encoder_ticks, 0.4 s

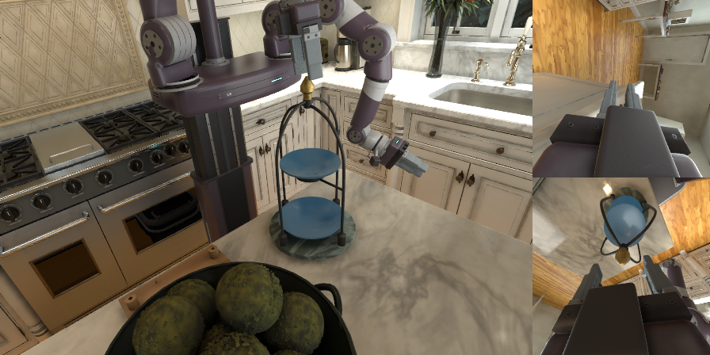R joints -24 0 22 105 0 45 139, 389 -43 432, 11 5 -99, -90 43 -8, 76. L joints 21 80 36 79 -1 -79 74, 484 344 60, 85 30 -44, 49 -12 86, 18. Torso joints 992. Base. Camera 863 -527 587, -69 51 -51, 63 77 -10
1778,2049,2304,3243,2052,2560,3628,76,2283,2953,2455,2952,2035,1152,2886,18,992,0,0,2048

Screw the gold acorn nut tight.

1847,2007,2298,3269,2053,2553,3621,76,2282,2953,2454,2951,2037,1154,2886,18,992,0,0,2048
